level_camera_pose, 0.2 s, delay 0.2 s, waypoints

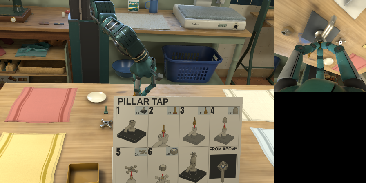R 53 562 839, 0 100 0, -99 0 -11, 5, tips 0 -11 152, 9 5 153, -9 5 152. Base. Camera 716, 4 55 83, 100 -7 0
R513641460500600500401500489005t500500500i500500500m500500500 B500500500

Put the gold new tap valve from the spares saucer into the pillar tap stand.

R513633462500600500400500490019t500494500i507504500m493503500
